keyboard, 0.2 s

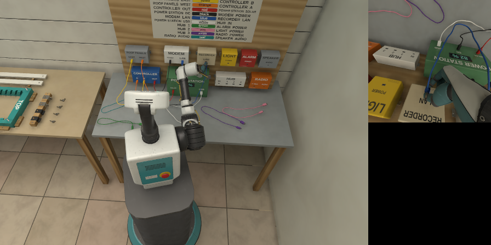R 154 1072 1270, 50 4 86, -15 99 4, 2, tips 14 33 125, 16 56 126, 7 45 64, -11 43 57, -21 42 52. Base. Camera 2168, 1 80 60, 100 -1 0

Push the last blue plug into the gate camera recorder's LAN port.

> r1 w2 x2 thumb 0 3 -2 index 0 -3 -2 little -1 0 -1
